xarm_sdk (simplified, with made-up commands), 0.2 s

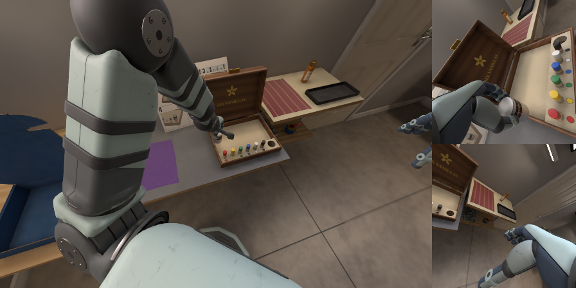R 458 -279 383, -1 0 -100, 100 0 -1, 81, tips 13 -10 103, 18 89 104, 3 90 105, -11 90 102. L 490 186 149, -1 0 -100, -99 -13 1, 32, tips 13 -18 104, 20 -62 105, 6 -62 105, -9 -36 47. Base. Head 24 55. Camera 120 28 650, 52 23 -82, 41 -91 0
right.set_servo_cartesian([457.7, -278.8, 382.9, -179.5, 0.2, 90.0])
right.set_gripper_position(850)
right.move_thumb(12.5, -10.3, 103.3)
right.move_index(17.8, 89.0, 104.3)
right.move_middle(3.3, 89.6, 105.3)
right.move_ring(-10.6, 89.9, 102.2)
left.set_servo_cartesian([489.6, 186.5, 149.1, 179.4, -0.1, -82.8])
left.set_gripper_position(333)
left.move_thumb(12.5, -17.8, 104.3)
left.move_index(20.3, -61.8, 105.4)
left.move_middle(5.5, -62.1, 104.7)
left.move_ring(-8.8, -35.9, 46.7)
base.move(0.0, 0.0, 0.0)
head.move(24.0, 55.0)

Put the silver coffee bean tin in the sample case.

right.set_servo_cartesian([457.8, -278.9, 382.7, -179.5, 0.2, 90.0])
left.set_servo_cartesian([516.5, 140.4, 148.5, 179.3, -0.1, -85.3])
left.set_gripper_position(179)
left.move_thumb(14.3, -34.9, 100.2)
left.move_index(19.0, -51.6, 103.3)
left.move_middle(5.4, -54.8, 102.8)
left.move_ring(-8.8, -35.5, 47.4)
base.move(0.0, -0.1, 0.0)
